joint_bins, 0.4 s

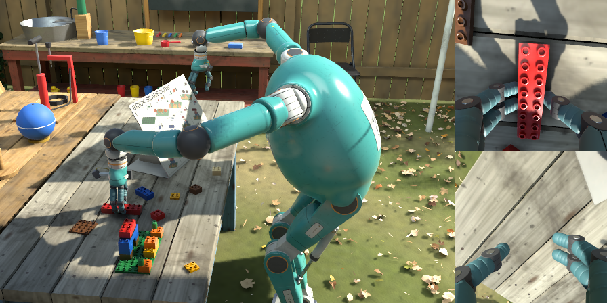R joints 114 93 -95 87 105 -79 -36, 525 -457 150, 1 0 -100, 61 79 1, 54, tips 0 -36 146, 12 35 147, -12 35 146. L joints 84 72 -65 78 -94 80 -56, 572 390 20, -1 4 -100, 14 -99 -4, 26, tips 0 22 145, 12 -22 146, -12 -22 146. Torso joints 391. Base. Camera -51 1692 887, 18 -88 -43, -98 -21 0

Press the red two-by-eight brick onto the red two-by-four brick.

128 128 128 128 128 128 128 108 128 128 128 128 128 128 128 128 128 132 131 130 131 130 133 129 22 128 122 124 128 132 126 128 132 126 128 128 128 128
